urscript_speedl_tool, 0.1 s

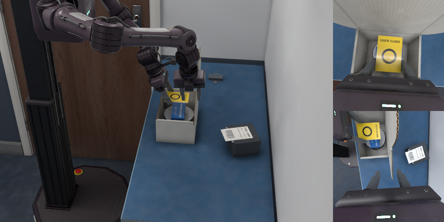R 89 1070 1528, 9 97 22, 99 -7 -11, 48. L 12 1194 1710, 44 90 -5, -12 0 -99, 69. Base. Camera 1351, 0 60 80, 100 0 0

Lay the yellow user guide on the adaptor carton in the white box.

speedl(in_tool([0.002, 0.049, 0.012, 0.25, -0.38, 0.07]), a=5) # right
rq_move(144) # right
speedl(in_tool([0.000, 0.000, 0.000, 0.00, 0.00, 0.00]), a=5) # left
rq_move(113) # left
set_base([0.000, 0.000, 0.00])
